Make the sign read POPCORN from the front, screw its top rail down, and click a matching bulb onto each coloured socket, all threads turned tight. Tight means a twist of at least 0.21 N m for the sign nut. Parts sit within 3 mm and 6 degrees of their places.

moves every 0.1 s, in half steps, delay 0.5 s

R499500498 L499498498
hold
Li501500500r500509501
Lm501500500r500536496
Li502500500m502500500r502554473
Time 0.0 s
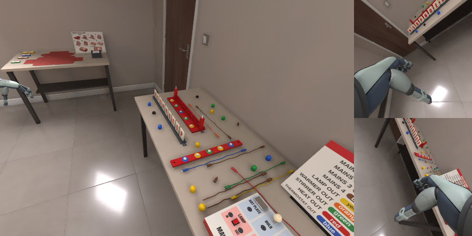C537 R442638264500600500561500579081t513490603i518589604m503590605r489590602e379565268 L316614419500600499439499421081t513510603i518411604m503411605r489410602e248578360

Lr502546457
Lr502523461
hold
Lr500501493
Lr500500495
hold
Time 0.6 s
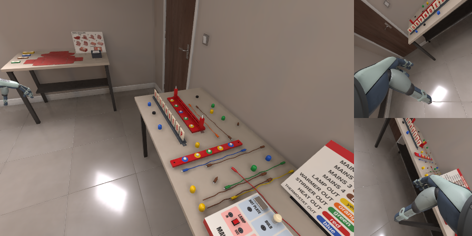C537 R442638264500600500561500579081t513490603i518589604m503590605r489590602e379565268 L316614419500600499439499421081t513510603i519411604m505411605r490455590e248578360

Ri501500500r500491501 Lr500499497
Rm501500500r500464495
Ri502500500m502500500r502446473
Rr502455456
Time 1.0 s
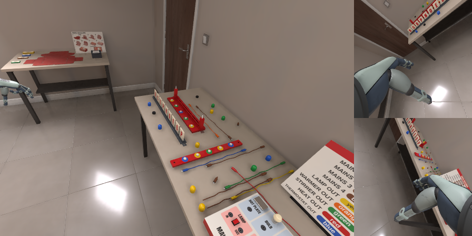C537 R442638264500600500561500579081t513490603i518589604m503590605r489590602e379565268 L316614419500600499439499421081t513511603i520411604m505411605r491467559e248578360

Rr502478459
Rr501496477
hold
Rr500500497
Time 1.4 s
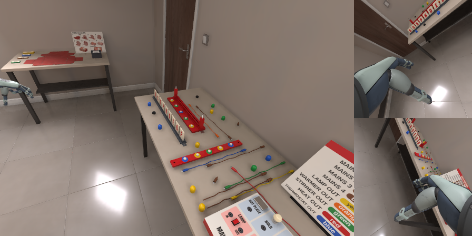C537 R442638264500600500561500579081t513490603i519589604m504590605r489568602e379565268 L316614419500600499439499421081t513511603i520411604m505411605r491466555e248578360

R499494498 L499496498
R499486498e500488500 L499486498e501488502
R497474499e501474502 L497474499e501474502
R497462499e501462502 L497462499e501462502
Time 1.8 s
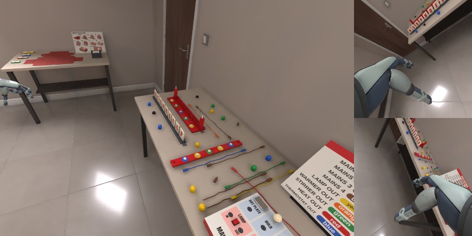C537 R442638264500600500561500579081t513489603i520589604m505590605r491534558e379565268 L316614419500600499439499421081t513511603i520411604m505411605r491466555e248578360

R499454498e500458500 L498454496e502456499
R499444498e497456499 L499444498e507452497
R499450498e497458499 L499448498e506456500
R499456498e500460500 L499456498e503458501
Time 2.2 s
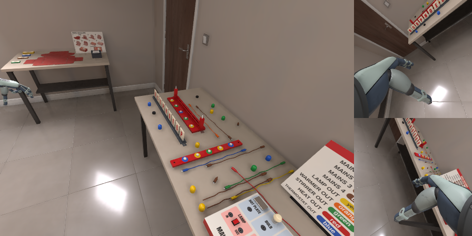C537 R442636264500600500561500579081t513489603i520589604m505590605r491534556e378562268 L316612419500600499439499421081t513511603i520411604m505411605r491466555e248575360

R499460498e503460501 L497460499e501460502
R499458498e501460502 L497458499e500458500
R499460498e503460501 L499460498e501460502
R499460498e501460502 L498460496e501460502
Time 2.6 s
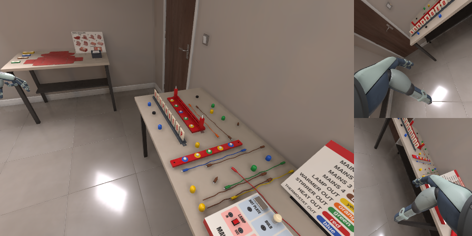C537 R442625264500600500561500579081t513489603i520589604m505590605r491534556e378552268 L316601419500600500439500421081t513511603i520411604m505411605r491466555e249566359

R499460498e501460502 L498460496e501460502
R497460499e501460502 L499458498e501460502
R497456499e501458502 L499456498e503458501
R499458498e501458502 L499458498e503458501
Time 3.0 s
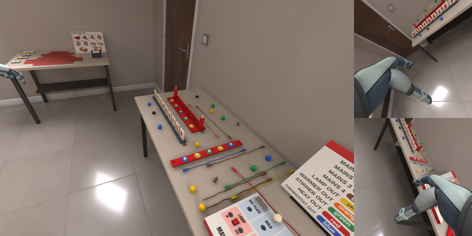C537 R442616264500600500561500579081t513489603i520589604m505590605r491534556e378543268 L316593419500600499439499421081t513511603i520411604m505411605r491466555e249557359

R499458498e503458501 L499458498e501458502
R499458498e503458501 L499458498e501458502
R499462498e503460503 L497462499e499460503
R499472498e506464504 L497472499e495466504
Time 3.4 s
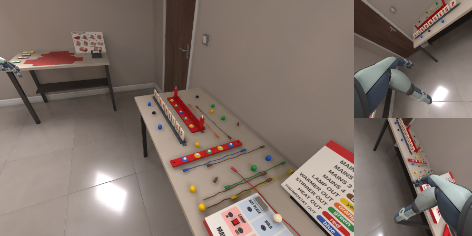C537 R442608264500600500561500579081t513489603i520589604m505590605r491534556e378534268 L316584419500600499439500421081t513511603i520411604m505411605r491466555e249548359

R497486499e505480502 L499484498e497480503
L499494498
R499498498
hold
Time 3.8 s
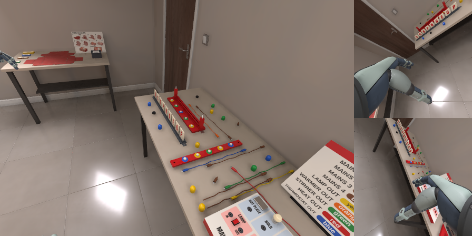C537 R442598264500600500561500579081t513489603i520589604m505590605r491534556e378525268 L316575419500600499439499421081t513511603i520411604m505411605r491466555e249539360

hold
hold
B501501500
B504502498
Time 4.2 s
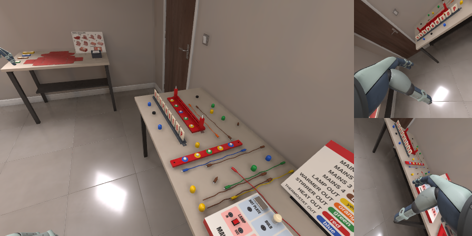C537 R442596264500600500561500579081t513489603i520589604m505590605r491534556e379522268 L316572419500600499439499421081t513511603i520411604m505411605r491466555e248536360

B509505496
B514507495
B519510493
B523512491
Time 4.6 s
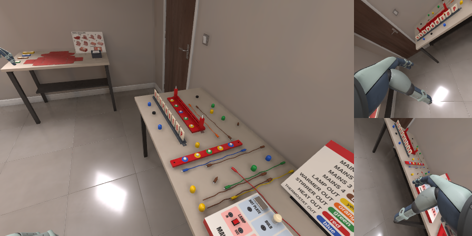C537 R442596264500600500561500579081t513489603i520589604m505590605r491534556e379522268 L316572419500600499439499421081t513511603i520411604m505411605r491466555e248536360

B527515489
B532517488
B536519486
B540521485
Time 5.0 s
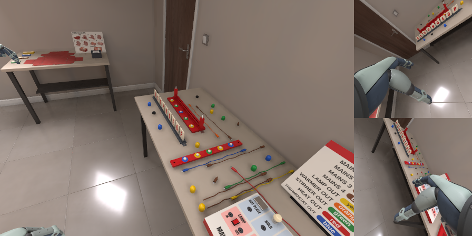C537 R444596268500600500563500578081t513489603i520589604m505590605r491534556e380522273 L319572424500600499438500422081t513511603i520411604m505411605r491466555e251536367

B543523483
B547525482
B550526481
B553528480
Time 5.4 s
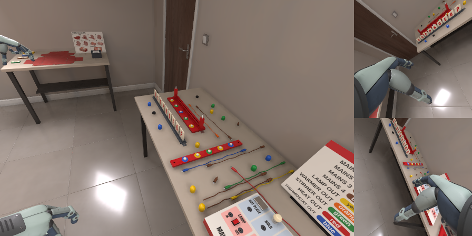C537 R446596277500600500565500576081t513489603i520589604m505590605r491534556e383522286 L327572439500600500435500424081t513511603i520411604m505411605r491466555e257536384

B555529478
B557530478
B560531477
B561532476
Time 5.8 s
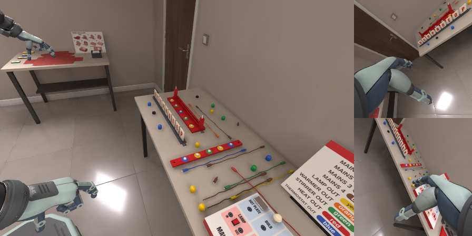C537 R450596292500600500569500572081t513489603i520589604m505590605r491534556e387522304 L341572460500600499431499428081t513511603i520411604m505411605r491466555e268536409

B563532476
B563533476
B564533476
B564533475
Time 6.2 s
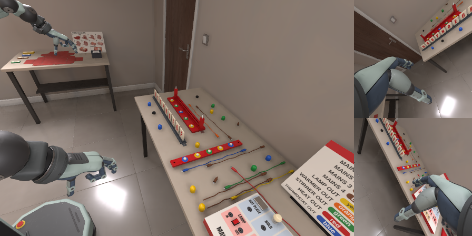C537 R457596310500600500574500567081t513489603i520589604m505590605r491534556e395522325 L358572484500600499426500433081t513511603i520411604m505411605r491466555e282536438

B564533475
B562533476
B562532476
B561532476
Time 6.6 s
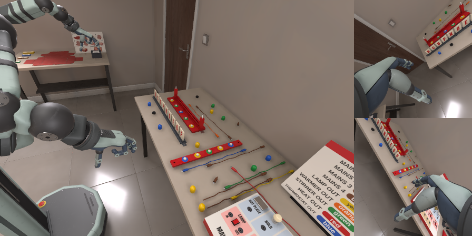C537 R465596329500600500579500562081t513489603i520589604m505590605r491534556e404522349 L380572510500600499421499438081t513511603i520411604m505411605r491466555e300536470

B559531477
B558530478
B556529479
B552527480
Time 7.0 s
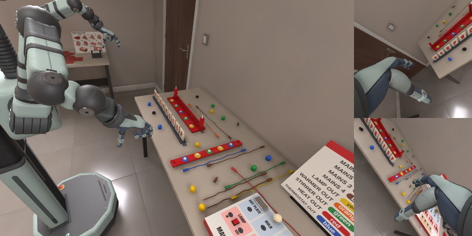C537 R475596347500600500583500555081t513489603i520589604m505590605r491534556e416522371 L404572534500600499417499444081t513511603i520411604m505411605r491466555e321536500

B549526481
B546524482
B542522483
B539520485
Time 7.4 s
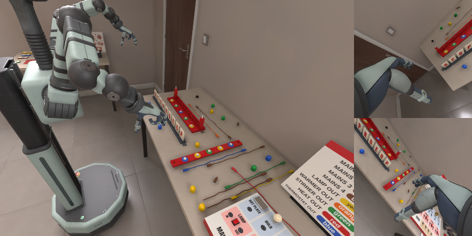C537 R485596363500600500587500550081t513489603i520589604m505590605r491534556e428522391 L427572555500600499413499450081t513511603i520411604m505411605r491466555e342536526

B535519487
B531517488
B526514489
B522512491
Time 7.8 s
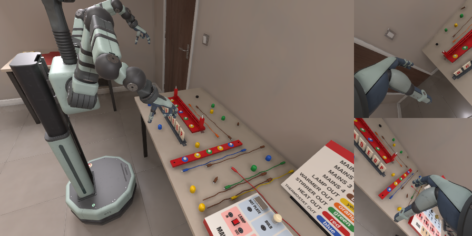C537 R494596376500600500589500545081t513489603i520589604m505590605r491534556e438522407 L446572570500600499411499455081t513511603i520411604m505411605r491466555e360536546

B518510494
B513507495
B508504497
hold
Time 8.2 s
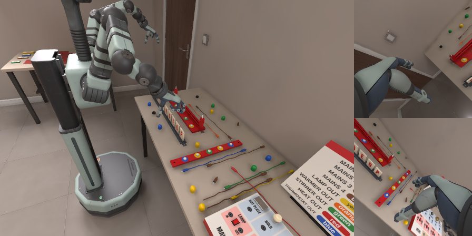C537 R501596384500600500591500541081t513489603i520589604m505590605r491534556e446522417 L460572580500600499409499458081t513511603i520411604m505411605r491466555e373536559

hold
hold
hold
hold
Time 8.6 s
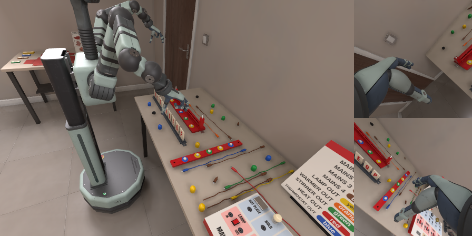C537 R504596387500600500592500540081t513489603i520589604m505590605r491534556e450522421 L467572584500600499408499460081t513511603i520411604m505411605r491466555e379536564

hold
hold
hold
hold
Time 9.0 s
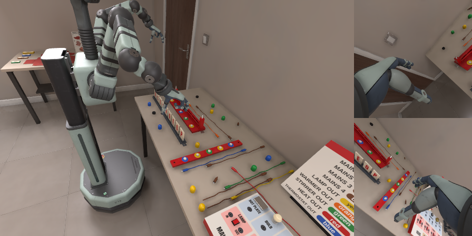C537 R504596387500600500592500540081t513489603i520589604m505590605r491534556e450522421 L466572583500600500408500460081t513511603i520411604m505411605r491466555e379536564

R497500499
R500504500
R503512503503502503500
R507522506507506506500e505502491
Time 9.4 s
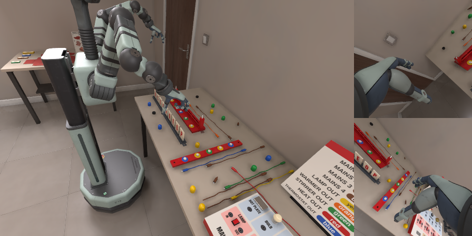C537 R504596387500600500592500540081t513489603i520589604m505590605r491534556e450522421 L467572584500600499408499460081t513511603i520411604m505411605r491466555e379536564

R510532509509508507500e505502487
R512540514509510507500e508504484
R514548518510512509500e512504482
R513556525514512512500e515506479
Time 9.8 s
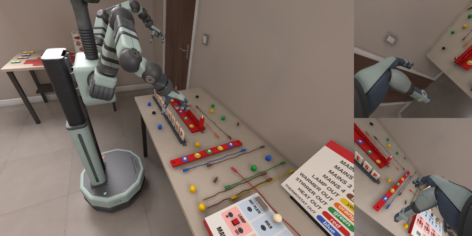C537 R504597388499600501592501540081t513489603i520589604m505590605r491534556e451523421 L466572584500600499408499460081t513511603i520411604m505411605r491466555e379536564

R514562533514514514500e516508476
R513568540513514516500e517510473
R507570549514516518500e516510472
R502570556514516518500e517512469
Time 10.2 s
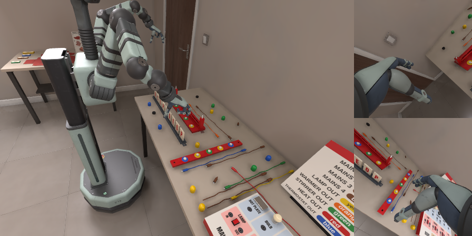C537 R507606391493599509594504533081t513489603i520589604m505590605r491534556e452523418 L466572584500600499408499460081t513511603i520411604m505411605r491466555e379536564

R498566564511514517500e517514467
R495562571511512517500e517514467
R491558577511512517500e518516464
R486550582509512516500e518518464
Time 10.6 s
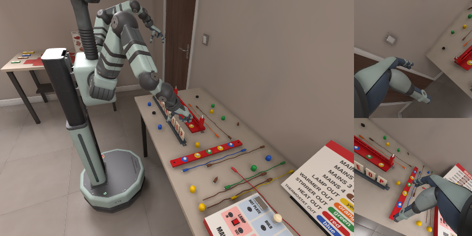C537 R509621400482596520596513523081t513489603i520589604m505590605r491534556e456525411 L467572584500600499408499460081t513511603i520411604m505411605r491466555e379536564

R482538586507510512500e514518466
R480526586506506510500e513518464
R479514585505504507500e512520462
R480506578e514524462
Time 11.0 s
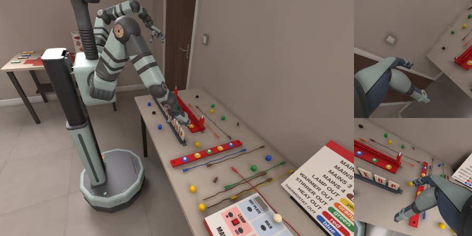C537 R508635416472591531596524516081t513489603i520589604m505590605r491534556e459529404 L466572584500600499408499460081t513511603i520411604m505411605r491466555e379536564

R487500568500492496500e518532456
R497496555498482490500e523544447
R508492540498474484500e525556440
R519488525496472480500e521564437
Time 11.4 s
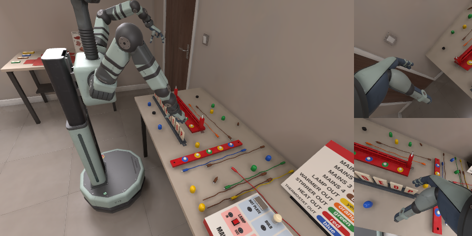C537 R504641435466587537594532512081t513489603i520589604m505590605r491534556e462533396 L466572584500600499408499460081t513511603i520411604m505411605r491466555e379536564

R525482513495474478500e518568440
R529476501495480478500e512566445
R530474489496486480500e504564448
R530472479494490481500e500562454
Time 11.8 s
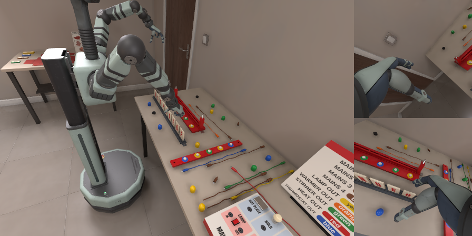C537 R504641447468589532594525523081t513489603i520589604m505590605r491534556e466541384 L466572584500600499408499460081t513511603i520411604m505411605r491466555e379536564

R527472471493492483500e496556460
R525474466494494485500e494550466
R521478463495498487500e492544471
R517482463494500490500e493538477
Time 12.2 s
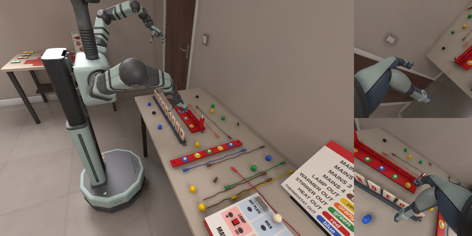C537 R511637448478594525592512537081t513489603i520589604m505590605r491534556e468556372 L466572584500600499408499460081t513511603i520411604m505411605r491466555e379536564

R514486466494500492500e492532482
R510488472496500495500e492520486
R506490478497500497500e494512492
R501494487e498510494
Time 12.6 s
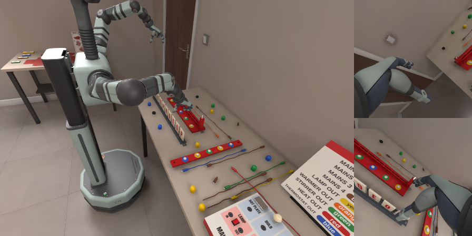C537 R517632441488597520591503541081t513489603i520589604m505590605r491534556e467567363 L466572584500600500408499460081t513511603i520411604m505411605r491466555e379536564

R500496494499500498500
hold
hold
hold
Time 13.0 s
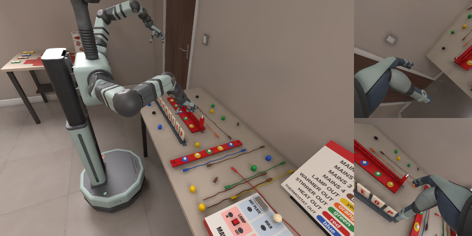C537 R520629434492598516591501541081t513489603i520589604m505590605r491534556e465573360 L467572584500600499408499460081t513511603i520411604m505411605r491466555e379536564

hold
hold
R494498500
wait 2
R497508499t500501500i500497501m500499500 L500528485t500499500i500503501m500501500
